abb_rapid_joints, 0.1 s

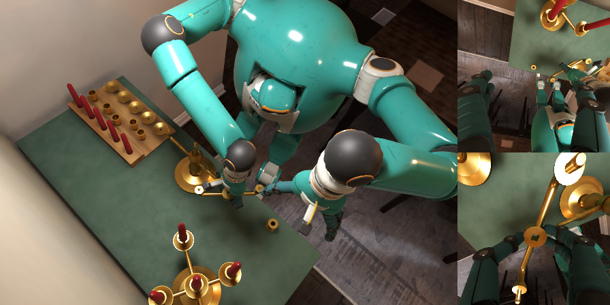R joints 125 28 -105 90 -65 64 21, 443 45 192, 0 -1 -100, -56 -83 0, 29, tips 0 -23 145, 12 23 146, -12 23 146. L joints 114 63 -59 84 -74 115 -37, 489 208 442, 0 0 -100, 0 -100 0, 126, tips 0 75 145, 12 -74 147, -12 -74 147. Torso joints 457. Base. Camera 746 138 1014, -44 -17 -88, -52 85 10
T_ROB_R: MoveAbsJ [125.2,28.4,-104.9,89.7,-65.4,64.3,21.2], vmax, fine, tool0;
T_ROB_R: g_MoveTo 28.9;
T_ROB_R: Set_thumb [0.0,-22.6,144.8];
T_ROB_R: Set_index [11.5,23.5,146.2];
T_ROB_R: Set_middle [-11.5,23.3,146.5];
T_ROB_L: MoveAbsJ [113.5,62.5,-59.4,84.0,-73.5,114.9,-37.1], vmax, fine, tool0;
T_ROB_L: g_MoveTo 126.1;
T_ROB_L: Set_thumb [0.0,75.1,145.4];
T_ROB_L: Set_index [11.5,-74.1,146.5];
T_ROB_L: Set_middle [-11.5,-74.1,146.5];
Set_torso [457.3];
Set_base [0.0,0.0,0.0];

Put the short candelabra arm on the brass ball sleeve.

T_ROB_R: MoveAbsJ [127.1,34.8,-103.0,97.3,-65.6,66.5,13.6], vmax, fine, tool0;
T_ROB_R: g_MoveTo 14.1;
T_ROB_R: Set_thumb [0.0,-2.0,136.4];
T_ROB_R: Set_index [11.5,7.5,141.2];
T_ROB_R: Set_middle [-11.5,5.3,140.5];
Set_base [0.1,-0.1,0.0];
